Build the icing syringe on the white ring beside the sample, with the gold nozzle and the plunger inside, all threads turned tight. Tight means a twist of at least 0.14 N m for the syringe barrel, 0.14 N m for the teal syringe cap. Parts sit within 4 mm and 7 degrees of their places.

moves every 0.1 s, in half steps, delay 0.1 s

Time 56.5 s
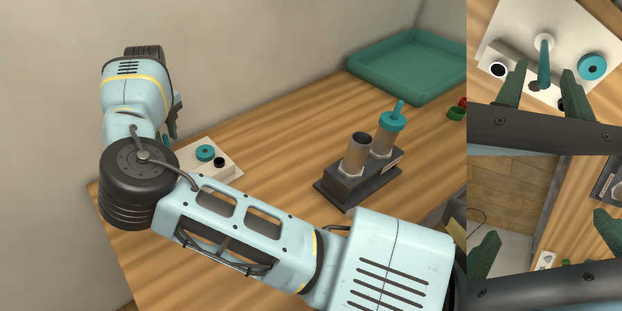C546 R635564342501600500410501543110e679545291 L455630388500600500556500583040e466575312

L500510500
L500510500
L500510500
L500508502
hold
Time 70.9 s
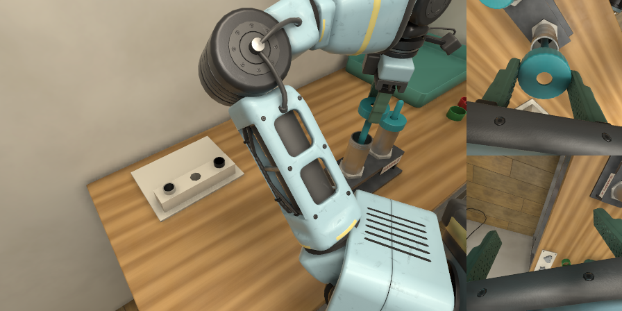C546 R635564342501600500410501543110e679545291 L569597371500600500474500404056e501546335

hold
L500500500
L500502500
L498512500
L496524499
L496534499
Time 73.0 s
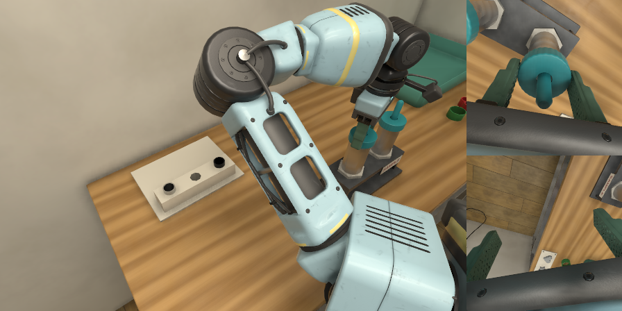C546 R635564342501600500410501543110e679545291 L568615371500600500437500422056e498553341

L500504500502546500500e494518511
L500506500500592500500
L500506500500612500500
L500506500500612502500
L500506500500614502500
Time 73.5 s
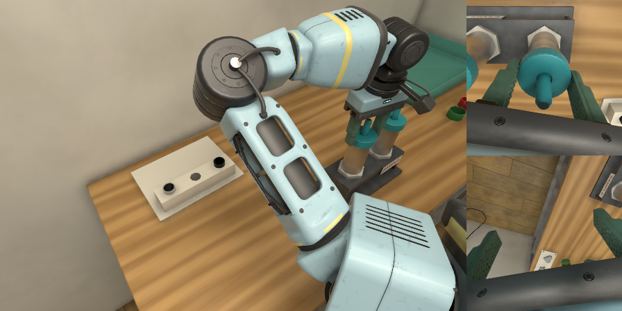C546 R635564342501600500410501543110e679545291 L568615371500600500401500484056e496558344

L500506500498614502500e494528517
L500506500498614502500
L500506500500614502500
L500506500500614502500
L500506502500612502500
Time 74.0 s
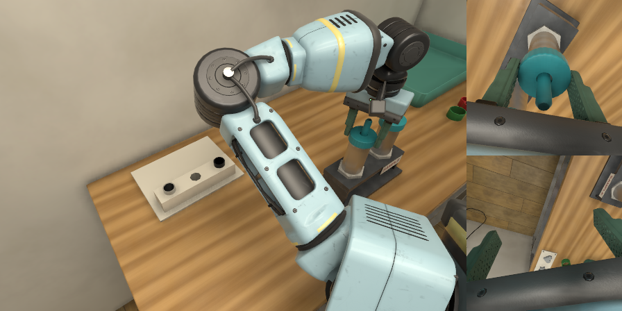C546 R635563342501600500410501543110e679545291 L569616371501600500437500577056e495564347

L500506502500612502500e499522514
L500506502500614502500
L500506502500616502500
L500506502500614502500
L500506502502614502500e500518510
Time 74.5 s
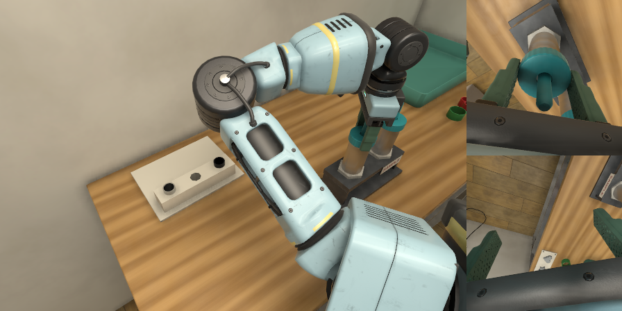C546 R635564342501600500410501543110e679545291 L569616371501600500534500594056e495568349

L500506500502612502500
L500506502500614502500
L500506502500614502500
L500506500500614502500e500516508
L500506500500614502500
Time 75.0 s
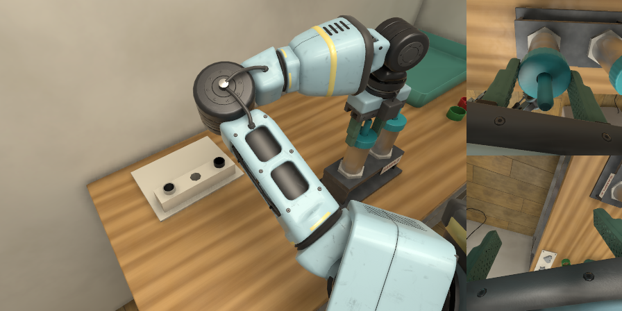C546 R635564342501600500410501543110e679545291 L569616371500600500600500509056e495572351

L500506500500614502500
L500506502500614502500e500516508
L498506502500614502500
L498506502500606502510
L498506502500568502500
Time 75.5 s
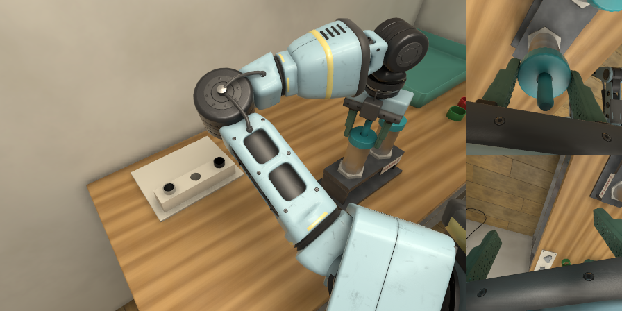C546 R635563342501600500410501543110e679545291 L569616371501600500568499427061e495575353

L500504500500526502500
hold
L500498500500492500500
L500500500502454500500
L500500500502412500500e502494498
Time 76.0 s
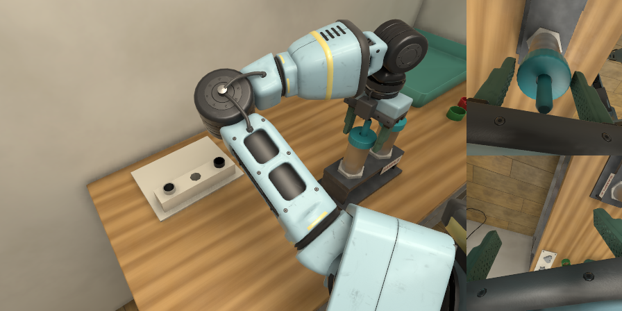C546 R635564342501600500410501543110e679545291 L568617371500600500570500428066e495575353

L500500500500392500500
L500500500500386498500
L500500500502386498500
L500500500502386500500e501490496
L500500500500388500500
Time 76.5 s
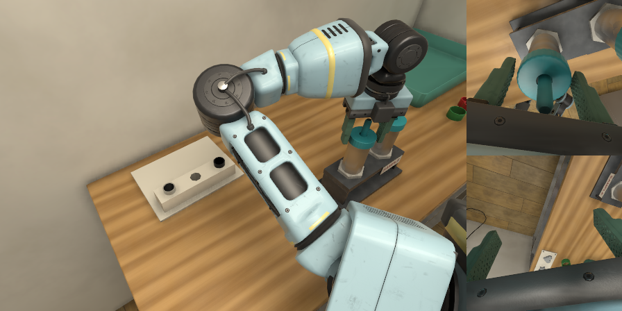C546 R635563342501600500410501543110e679545291 L568617371500600500597500523066e495572351

L500500500500386498500
L500498500502388498500
L500500500502386500500e499488494
L500500500500386500500
L500500500500388498500
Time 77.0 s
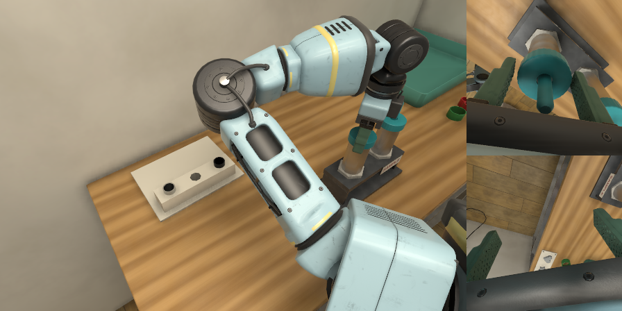C546 R635564342501600500410501543110e679545291 L568617371500600500519500598066e495569350

L500500500500386498500e502486492
L500500500500386500500
L500500500500388500500
L500500500502388498500e502486492
L500500500502386498500
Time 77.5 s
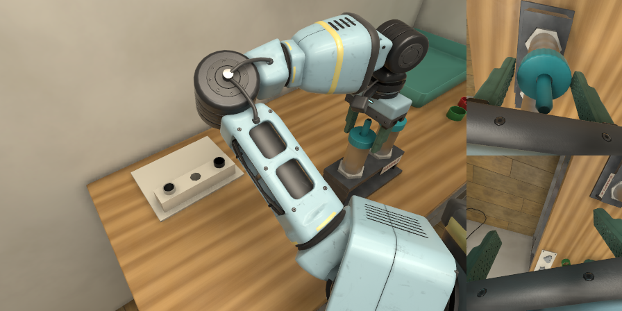C546 R635564342501600500410501543110e679545291 L568617371500600500432500573066e495564347

L500500500500386498500
L500500500500388500500
L500500500500388500500e506482491
L500498500502386500500
L500500500502386498500
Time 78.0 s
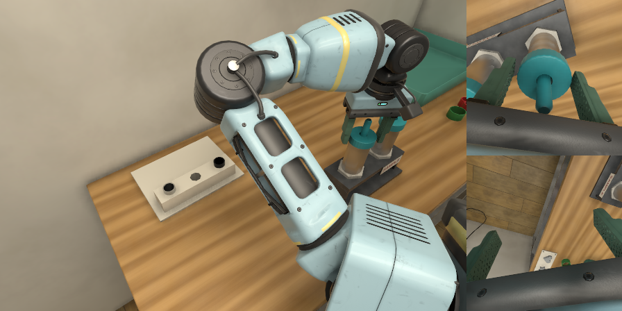C546 R635564342501600500410501543110e679545291 L568617371500600500403500477066e497559344

L500500500500388498500
L500500500500394498500e507480487
L500500500500434500500
L500500498500474500500
hold
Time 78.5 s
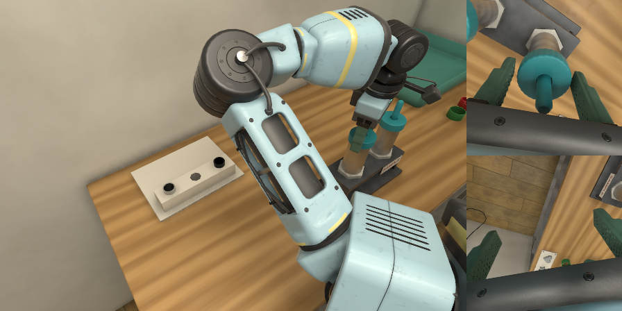C546 R635564342501600500410501543110e679545291 L568617371500600500442500419066e498554341

L500500500500500500485
hold
hold
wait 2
L500500500500502500494
hold
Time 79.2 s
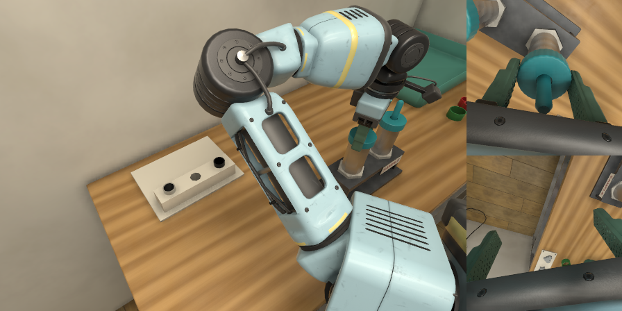C546 R635564342501600500410501543110e679545291 L568617371500600500442500419056e498554341

hold
L500500500500542500500
L500500500500586500500
L500500500500604500500
L500500500500604502500
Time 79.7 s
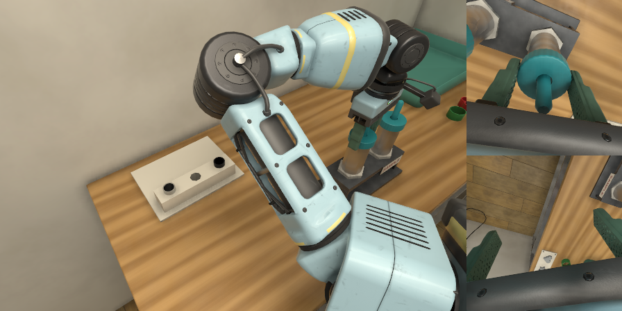C546 R635564342501600500410501543110e679545291 L568617371500600500414500449056e497557343

L500500500500604502500e495526515
L500502500498604502500
L500502502498604500500
L500502500500604500500
L500502500500604502500
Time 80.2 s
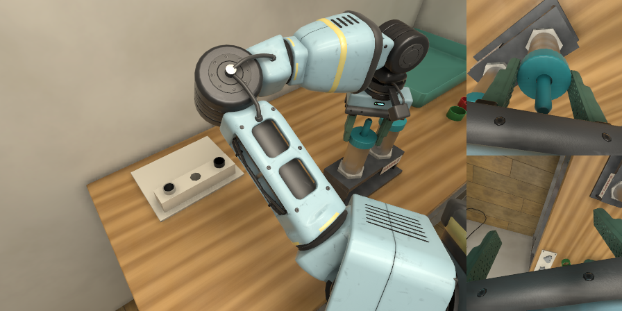C546 R635563342501600500410501543110e679545291 L568617371501600500413501550056e495563346

L500502500500606502500
L500502502500606502500e499520512
L500502500500604502500
L500502502500604502500
L500502500500604502500
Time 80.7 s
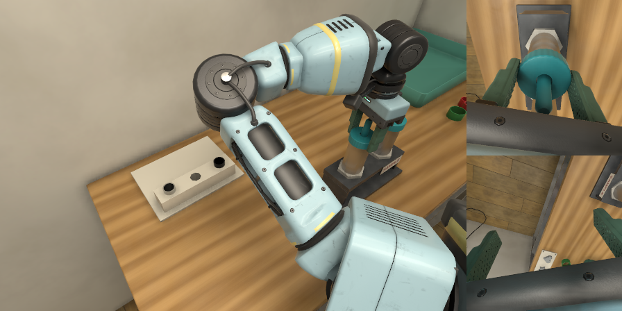C546 R635564342501600500410501543110e679545291 L569617371501600500483500599056e495567349

L500502500500604502500
L500502500500604502500e500516510
L500502502500606502500
L500502502500606500500
L500502500500604500500
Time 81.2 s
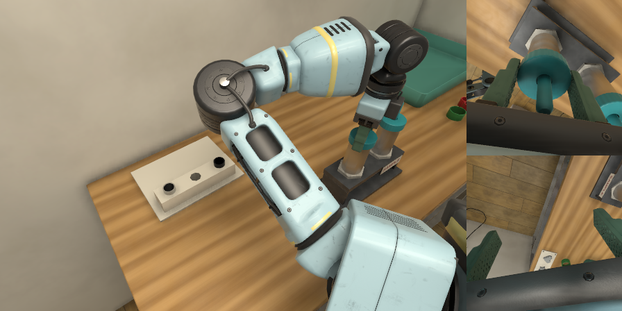C546 R635564342501600500410501543110e679545291 L569617371500600499578500563056e495571351

L500502500500604500500e500516508
L500502500500604502500
L500502502500606502500
L500502502500604500500
L500502502500604500500
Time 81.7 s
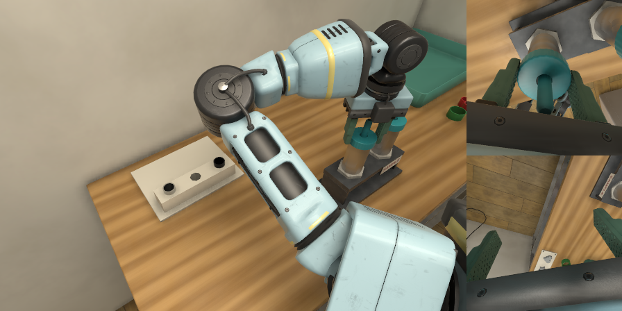C546 R635564342501600500410501543110e679545291 L569617371500600499598500481056e495574352

L500502500502606502500e501512506
L500502500502596502510
L500502502500562500500
L500502502500524500500
hold
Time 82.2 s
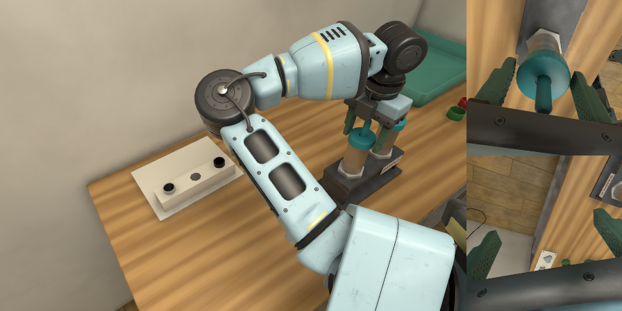C546 R635564342501600500410501543110e679545291 L569617371500600499558499419066e495576353

L500500500502492500500
L500500500502452500500
L500500500500410500500e498494498
L500498500500390498500
L500500500500388498500
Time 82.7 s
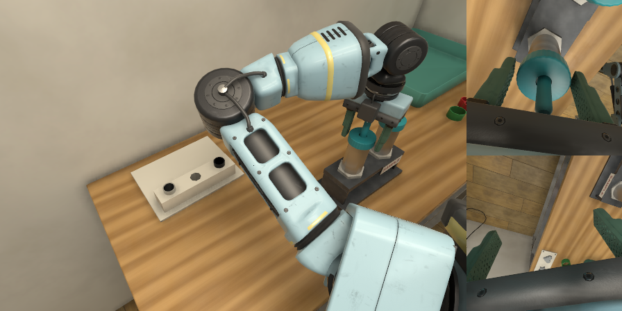C546 R635563342501600500410501543110e679545291 L569617371500600500587500451066e495574353

L500500498502388500500e499488494
L500500500500388500500
L500500500500388500500
L500498500502386500500e501490496
L500500500502386500500
